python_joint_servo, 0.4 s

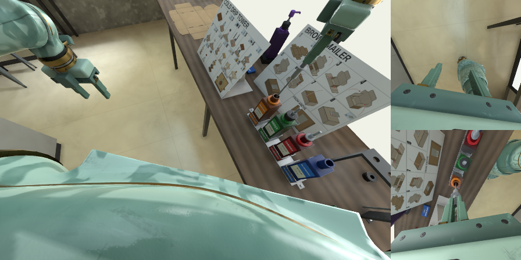R joints -51 144 61 89 147 -100 9, 514 -216 334, 0 0 -100, -92 40 0, 7. L joints 76 90 -73 124 123 -106 -101, 343 420 212, 0 -1 -100, 22 -98 1, 64. Torso joints 352. Base. Camera 121 14 567, 42 10 -90, 22 -97 0
right.servo_j([-0.893, 2.520, 1.071, 1.557, 2.566, -1.741, 0.162])
right.gripper.move(0.007)
left.servo_j([1.333, 1.579, -1.265, 2.157, 2.144, -1.857, -1.755])
left.gripper.move(0.064)
torso.move(0.352)
base.move(0.000, 0.000, 0.000)

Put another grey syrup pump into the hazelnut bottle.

right.servo_j([-1.054, 2.493, 1.074, 1.621, 2.357, -1.580, 0.154])
left.servo_j([1.331, 1.579, -1.268, 2.157, 2.140, -1.852, -1.758])
torso.move(0.353)
